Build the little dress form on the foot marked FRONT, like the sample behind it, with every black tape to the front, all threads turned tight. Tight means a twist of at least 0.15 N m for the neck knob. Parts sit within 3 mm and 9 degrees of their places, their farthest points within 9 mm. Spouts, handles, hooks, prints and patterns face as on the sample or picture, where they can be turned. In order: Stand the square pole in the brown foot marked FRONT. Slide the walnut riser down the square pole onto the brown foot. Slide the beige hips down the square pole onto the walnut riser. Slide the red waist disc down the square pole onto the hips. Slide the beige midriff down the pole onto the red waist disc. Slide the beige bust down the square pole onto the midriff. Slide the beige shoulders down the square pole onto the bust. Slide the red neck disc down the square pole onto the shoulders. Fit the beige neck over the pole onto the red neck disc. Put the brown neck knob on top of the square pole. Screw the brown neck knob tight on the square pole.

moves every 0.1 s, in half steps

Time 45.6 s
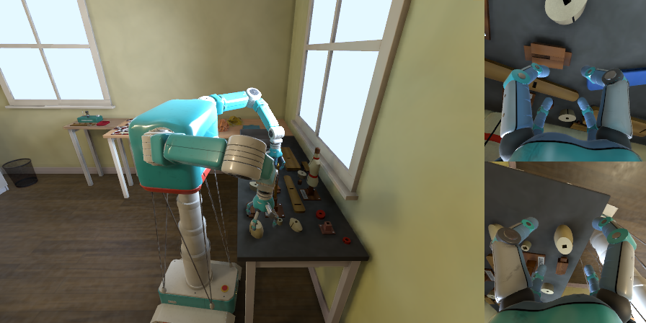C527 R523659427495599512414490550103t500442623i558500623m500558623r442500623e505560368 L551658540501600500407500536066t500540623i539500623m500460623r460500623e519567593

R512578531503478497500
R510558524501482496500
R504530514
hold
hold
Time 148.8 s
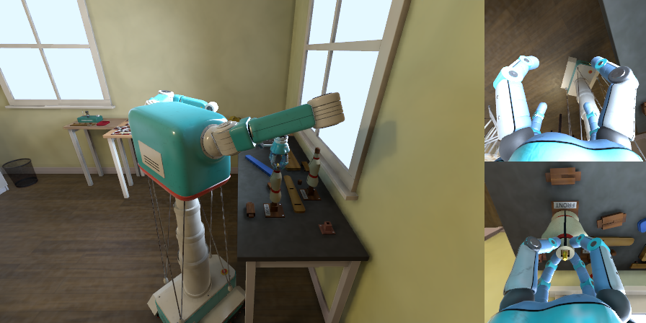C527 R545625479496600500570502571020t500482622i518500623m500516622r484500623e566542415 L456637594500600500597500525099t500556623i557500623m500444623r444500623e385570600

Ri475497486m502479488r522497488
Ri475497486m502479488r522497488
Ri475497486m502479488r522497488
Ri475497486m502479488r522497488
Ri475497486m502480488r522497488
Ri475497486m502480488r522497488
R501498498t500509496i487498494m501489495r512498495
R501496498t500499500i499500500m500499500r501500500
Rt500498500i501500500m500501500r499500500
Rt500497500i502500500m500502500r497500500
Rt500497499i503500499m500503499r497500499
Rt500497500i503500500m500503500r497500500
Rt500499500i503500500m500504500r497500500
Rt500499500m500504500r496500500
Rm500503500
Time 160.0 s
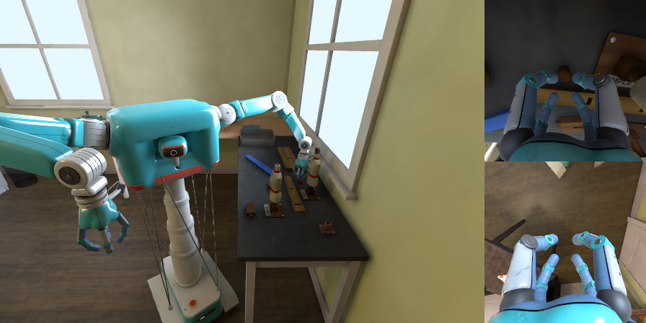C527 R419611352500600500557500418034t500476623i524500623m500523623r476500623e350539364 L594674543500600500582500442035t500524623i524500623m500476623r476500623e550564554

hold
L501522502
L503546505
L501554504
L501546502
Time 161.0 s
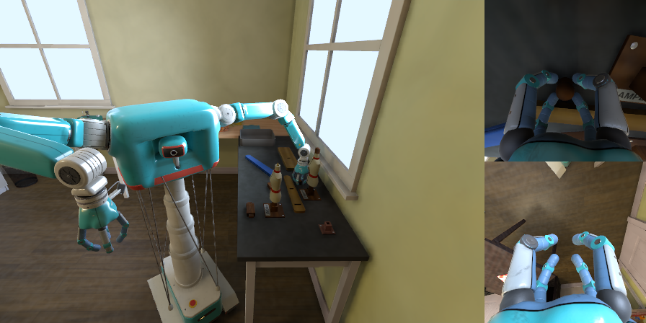C527 R419611352500600500557500418034t500476623i524500623m500523623r476500623e350539364 L595686544500600500582500442035t500524623i524500623m500476623r476500623e552574552

Lt500496500i495500500m500505500r505500500
hold
Lt500496500i495500500m500505500r505500500
Lt500496500i494500500m500505500r505500500
Lt500496500i495500500m500505500r505500500
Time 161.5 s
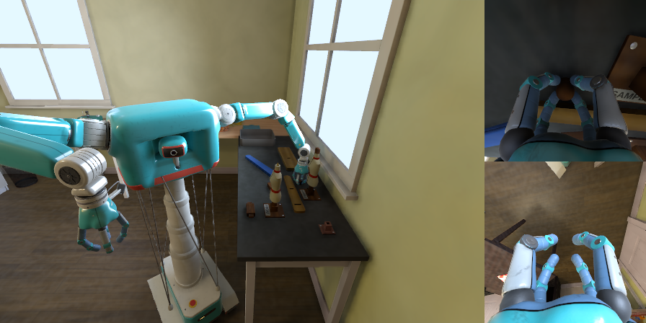C527 R419611352500600500557500418034t500476623i524500623m500523623r476500623e350539364 L595686544500600500582500442025t500519623i519500623m500481623r481500623e552574552

Lt500496500i494500500m500506500r505500500
Lt500497498i494500497m500506497r506500497
Lt500491495i484500491m500515492r515500492
Lt500485491i477500485m500523486r523500486
Lt500484491i476500485m500523486r523500486
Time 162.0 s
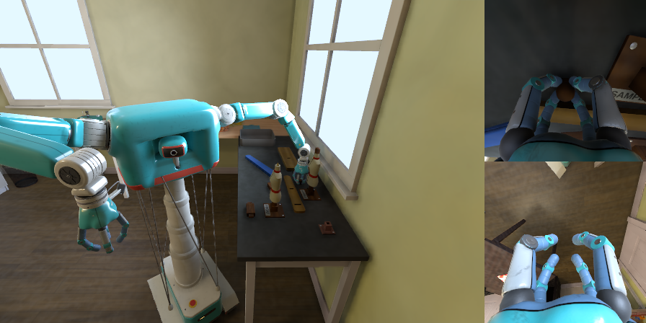C527 R419611352500600500557500418034t500476623i524500623m500523623r476500623e350539364 L595686544500600500582500442019t500517622i516500623m500484623r483500623e552574552

L498484499t500485492i477500486
L498458499
L491430495500496500500t500486493
L479412488499488502500
L465404477499484502500
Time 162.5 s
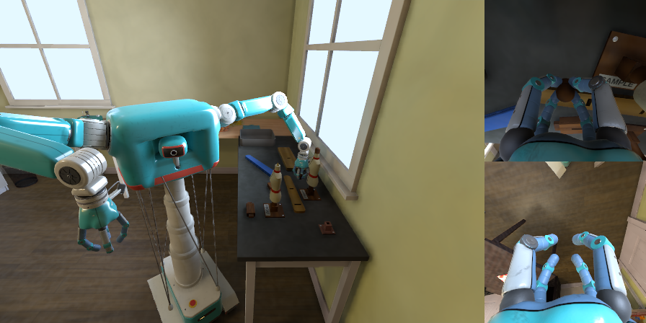C527 R419611352500600500557500418034t500476623i524500623m500523623r476500623e350539364 L593673542500600500584500445019t500516622i515500622m500484622r484500622e549563555

L457406469500480500500
L454406466500478500500
L454406466500478500500
L453408468500478500500
L451408467500478500500e452446524
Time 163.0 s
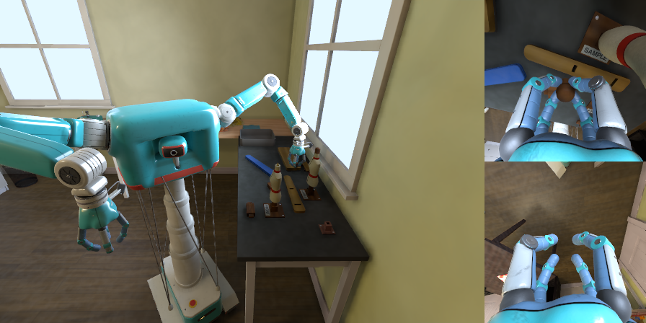C527 R419611352500600500557500418034t500476623i524500623m500523623r476500623e350539364 L582651534500600500592500461019t500516622i515500622m500484622r484500622e538543561

L451408467499478502500
L454408466499476502500
L452408465499476502500
L453410462500476500500
L451416455500476500500
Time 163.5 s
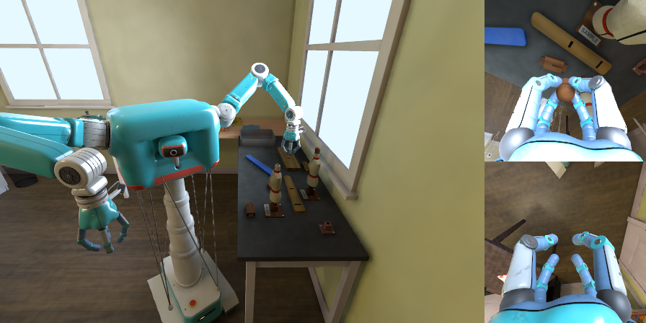C527 R419611352500600500557500418034t500476623i524500623m500523623r476500623e350538364 L568624524500600501599500483019t500516622i515500622m500484622r484500622e525531566

L449424444498476499500
L451438430498476499500
L453454418499474502500e519510493
L455472410499474502500
R500496500 L459486403499476502500
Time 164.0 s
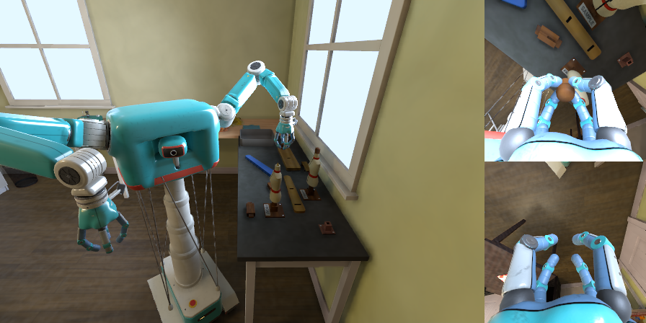C527 R419611352500600500557500418034t500476623i524500623m500523623r476500623e350539364 L556610507500600500600500504019t500516622i515500622m500484622r484500622e525530565

L460496401500476500500
L462502402498476499500
L468504410498478499500
L473502428498482499500
L482500453498488499500
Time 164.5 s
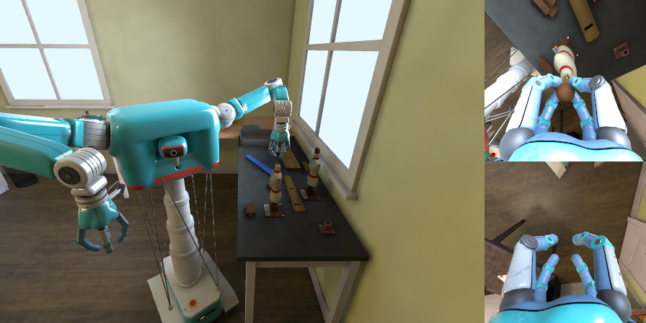C527 R419611352500600500557500418034t500476623i524500623m500523623r476500623e350539364 L546610481500600500597500524019t500516622i515500622m500484622r484500622e547550552

L491498481
L497498497
hold
hold
hold
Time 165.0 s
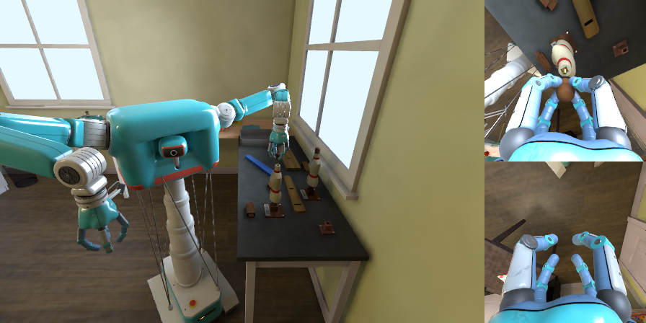C527 R419611352500600500557500418034t500476623i524500623m500523623r476500623e350539364 L544610477500600500596500527019t500516622i515500622m500484622r484500622e550553549

hold
hold
L502514509500502500500
L504528514500504500500
L503528511
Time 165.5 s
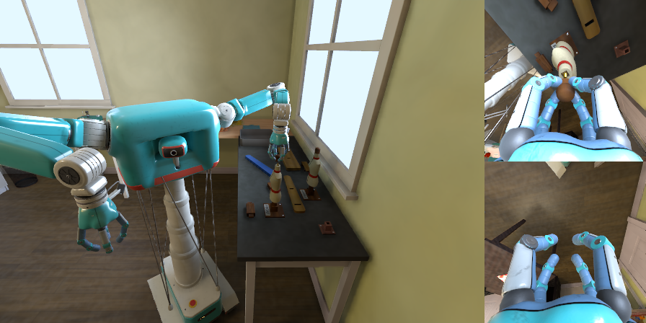C527 R419611352500600500557500418034t500476623i524500623m500523623r476500623e350539364 L545614479500600500597500526019t500516622i515500622m500484622r484500622e549552551

L501518504500502500500
L499514502
L500512500
L499508502
Li478501487r522501487
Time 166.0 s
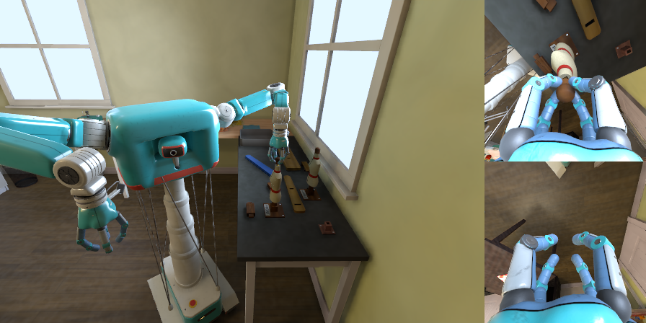C527 R419611352500600500557500418034t500476623i524500623m500523623r476500623e350539364 L545617479501600500597500525018t500516622i515500622m500484622r484500622e549553551

hold
hold
hold
L501506504
L500504506
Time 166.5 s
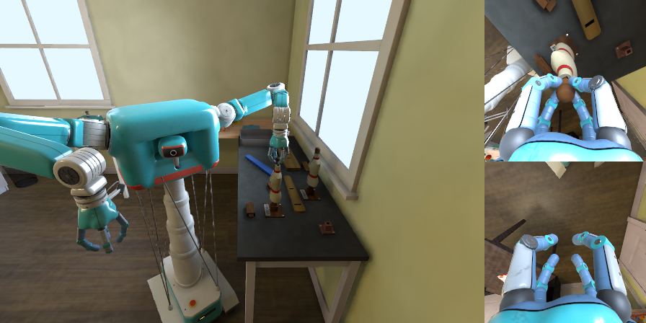C527 R419611352500600500557500418034t500476623i524500623m500523623r476500623e350539364 L545617479501600500597500525018t500516622i515500622m500484622r484500622e549553551

hold
L497504503
L496504501
L496504499
L499504498
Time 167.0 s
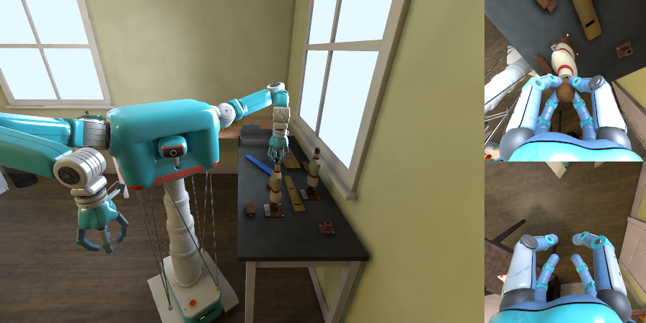C527 R419611352500600500557500418034t500476623i524500623m500523623r476500623e350539364 L545617479500600500597500525018t500516622i515500622m500484622r484500622e549553551

L502504499
hold
L503504503
hold
L501504504
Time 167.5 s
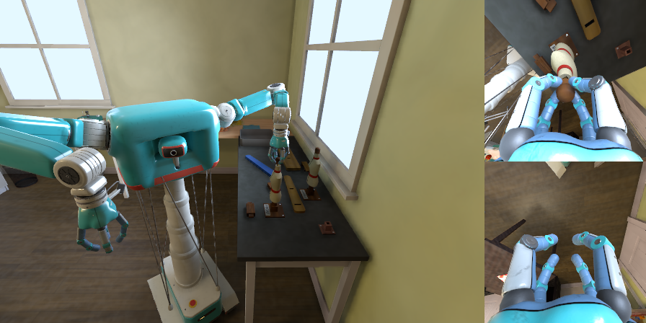C527 R419611352500600500557500418034t500476623i524500623m500523623r476500623e350539364 L545617479500600500597500525018t500516622i515500622m500484622r484500622e549553551

hold
L498504506
L496504505t500486492i478501487m499522487r522501487
Li478501487m499522487r522501487
L498506499i478501487m499522487r522501487
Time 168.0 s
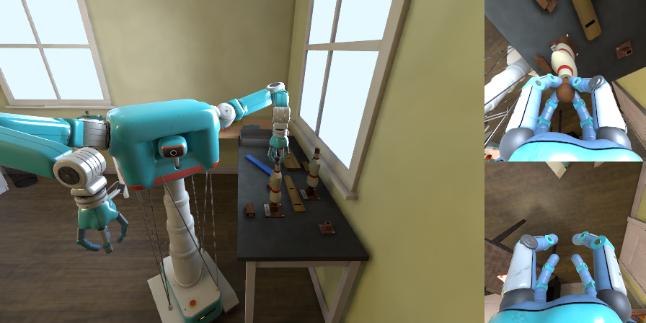C527 R419611352500600500557500418034t500476623i524500623m500523623r476500623e350539364 L545617479500600500597500525018t500516622i515500622m500484622r484500622e549552551

L500508500i478501487m499522487r522501487
L500508500i478501488m499522487r522501487
Li479501488m499522487r522501487
Li478501488m499522487r522501487
Li478501488m499522487r522501487
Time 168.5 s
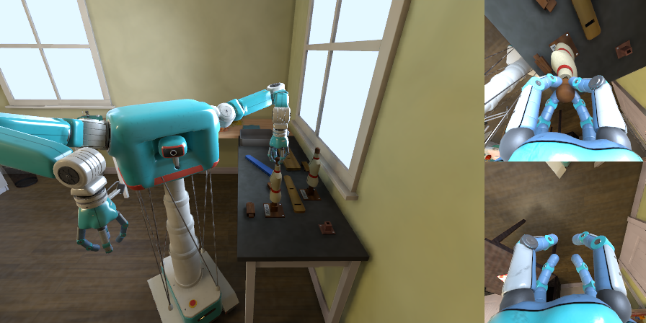C527 R419611352500600500557500418034t500476623i524500623m500523623r476500623e350539364 L545617479501600500597500525018t500516621i515500622m500484622r484500622e549553551

Li478501488m499522487r522501487
Li478501487m499522487r522501487
L499506502i478501487m499522487r522501487
L499492502i478501487m499522487r522501487
L499476502i478501488m499522487r522501487
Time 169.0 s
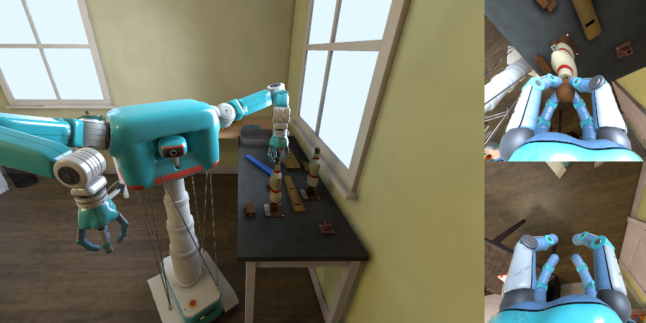C527 R419611352500600500557500418034t500476623i524500623m500523623r476500623e350539364 L545616479500600500597500525018t500516622i515500622m500484622r484500622e549553551

L501462502498498499500i478501487m499522487r522501487
L499458502i478501487m499522487r522501487
L498472501i478501487m499522487r522501487
L499488502i478501487m499522487r522501487
Li478501487m499522487r522501487
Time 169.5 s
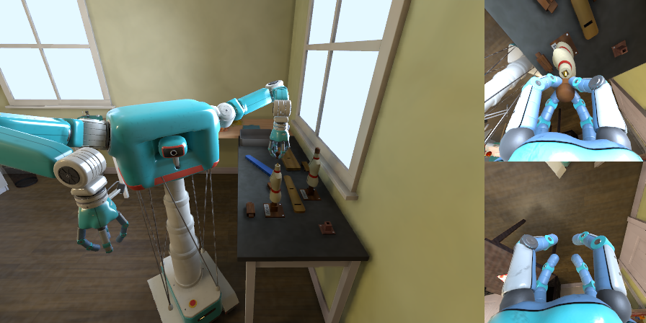C527 R419611352500600500557500418034t500476623i524500623m500523623r476500623e350539364 L545609479500600499597500526018t500516622i515500622m500484622r484500622e548550552

Li478501487m499522487r522501487
Li478501487m499522487r522501487
Li478501487m499522487r522501487
Li478501487m499522487r522501487
Li478501487m499522487r522501487
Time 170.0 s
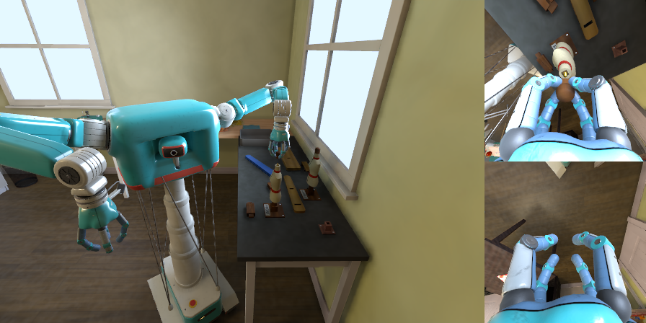C527 R419611352500600500557500418034t500476623i524500623m500523623r476500623e350539364 L545609479500600499597500526018t500516622i515500622m500484622r484500622e548550552

L498500499i478501487m499522487r522501487
L498516499i478501487m499522487r522501487
L500534500i478501487m499522487r522501487
L500532500i478501487m499522487r522501487
L499522502i478502487m499522487r522501487
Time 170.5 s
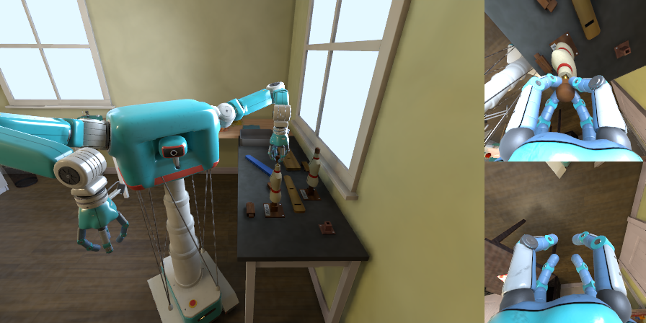C527 R419611352500600500557500418034t500476623i524500623m500523623r476500623e350539364 L545615479500600499597500526018t500516622i515500622m500484622r484500622e549552551

L498516501i478502487m499522487r522502487
L499512502i478502487m499522487r522502487
L499506502i478502487m499522487r522502487
Li478502487m499522487r522502487
Li478502487m499522487r522502487
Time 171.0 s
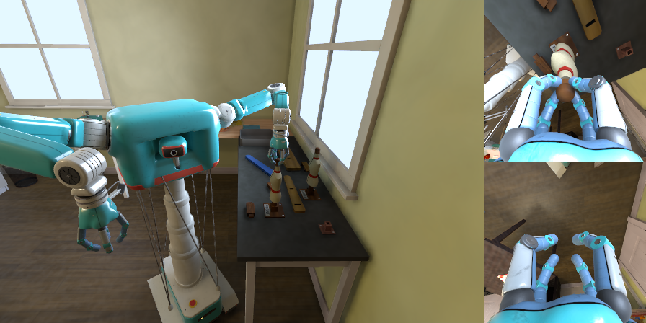C527 R419611352500600500557500418034t500476623i524500623m500523623r476500623e350539364 L545618479500600499597500526018t500516622i515500622m500484622r484500622e549553551

Lt500486493i478502487m499522487r522502487
Li478502487m499522487r522502487
Li478502487m499522487r522502487
Li478502487m499522487r522502487
Li478502487m499522487r522502487
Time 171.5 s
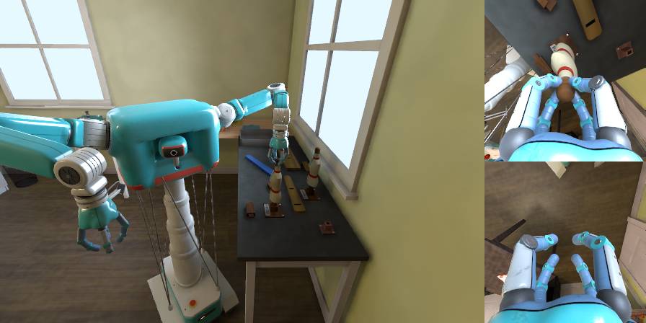C527 R419611352500600500557500418034t500476623i524500623m500523623r476500623e350539364 L545618479500600499597500526019t500516622i515500622m500484622r484500622e549553551

L500498500i478502487m499521487r522502487
L500502500502500501500i478502487m499521487r521502487
L498506499502508501500i479502488m499521488r521502488
L498504499500546500500i479502488m499521488r521502488
L499504502500586500500t500487493i479502488m499520488r521502488
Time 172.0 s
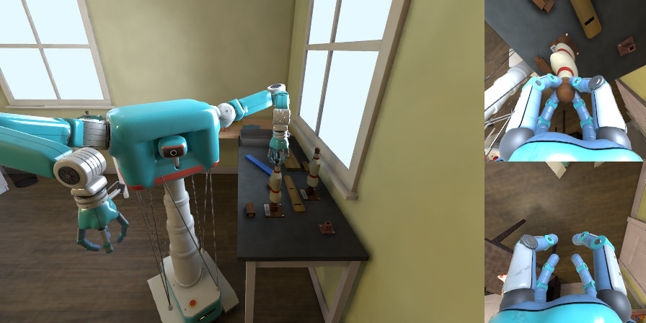C527 R419611352500600500557500418034t500476623i524500623m500523623r476500623e350539364 L545618479500600500599500512018t500516622i515500622m500485622r484500622e550554550

L499504504502606501500i479502488m499520488r521502488
L499502502502610501500i479502488m499520488r521502488
L499502502500610500500i479502488m499520489r521502488
L499504502500612500500i479502488m499520489r521502488
L499504502500612500500i479502488m499520489r521502488e499496496
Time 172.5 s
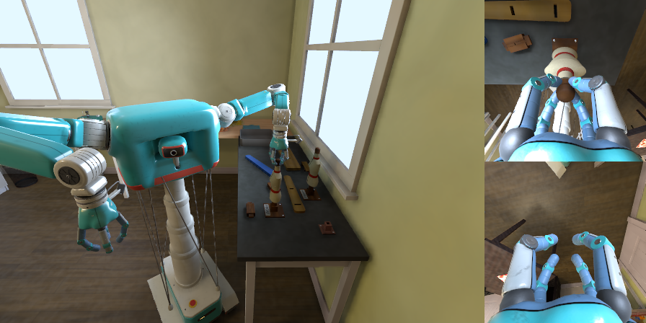C527 R419611352500600500557500418034t500476623i524500623m500523623r476500623e350539364 L545618479500600500565500424018t500516622i515500622m500484622r484500622e550554551

L499502502502612501500i479502488m499520489r521502488
L499502502502612501500i479502488m499520489r521502488
L499504502500612500500i479502488m499520489r521502488
L499504502500612500500i479502488m499520489r521502488
L499502502500612500500i479502488m499520489r521502488
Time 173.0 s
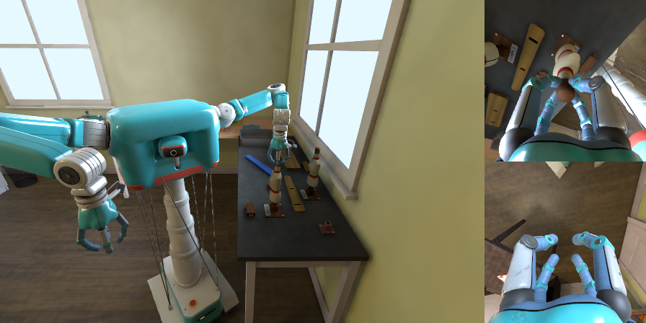C527 R419611352500600500557500418034t500476623i524500623m500523623r476500623e350539364 L545618479500600500469500405019t500516622i515500622m500484622r484500622e550554550

L499504502502612501500i479502488m499520489r521502488
L499504502502610501500i479502488m499520489r521502488
L499502502502612501500i479502488m499520489r521502488
L499502502500612500500i479502488m499520489r521502488
L499504502500612500500i479502488m499520489r521502488
